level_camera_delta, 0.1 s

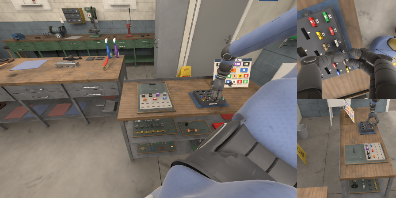R 497 544 637, 1 100 -8, -30 -7 -95, 10, tips 0 -16 156, 15 17 160, -15 16 160. Base. Head -37 40. Camera 612, 0 65 76, 100 0 0

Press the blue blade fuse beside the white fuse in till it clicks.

R500508500500500500503t500498503i500500500m500500500 B500500500 E501500
